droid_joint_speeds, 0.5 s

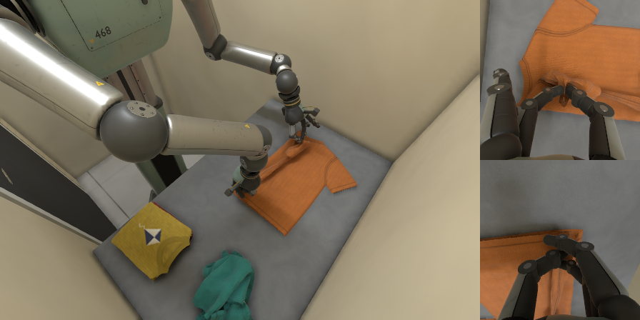R joints 73 -7 -121 64 -60 6 -16, 440 54 46, -16 0 -99, -99 0 16, 0, tips 0 4 139, 23 -15 138, 0 16 150, -23 -3 140. L joints -13 20 15 106 -50 -57 136, 477 367 84, 47 0 -88, 0 -100 0, 0, tips 0 17 145, 23 -86 142, 0 0 145, -23 -86 142. Torso joints 906. Base. Camera 692 -236 785, -39 42 -82, 75 66 -2

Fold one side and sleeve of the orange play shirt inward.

[0.05, 0.05, 0.04, 0.18, -0.02, -0.09, 0.08, 1.00, 0.000, 0.000, 0.000, 0.000, 0.000, 0.000, 0.000, 0.000, 0.000, 0.000, 0.000, 0.000, -0.54, -0.04, 0.12, 0.41, 0.37, 0.29, -0.23, 1.00, 0.000, 0.000, 0.000, 0.000, 0.000, 0.000, 0.000, 0.000, 0.000, 0.000, 0.000, 0.000, 0.000, 0.000, 0.000, 0.000]
